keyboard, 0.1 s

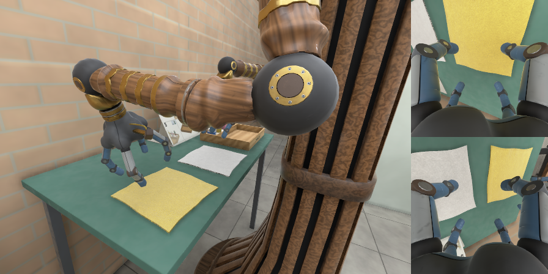R 18 212 768, -26 89 -36, -94 -32 -12, 129, tips 0 -75 179, 75 0 179, 0 74 179, -74 0 179. L -187 272 546, 23 91 33, 22 28 -93, 130, tips 0 75 179, 74 0 179, 0 -75 179, -74 0 179. Base. Camera 378, 1 31 95, 100 -4 0

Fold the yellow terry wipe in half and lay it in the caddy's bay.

R> a12 f5 s24 k1 j1 L> d18 f4 w2 i2 l1
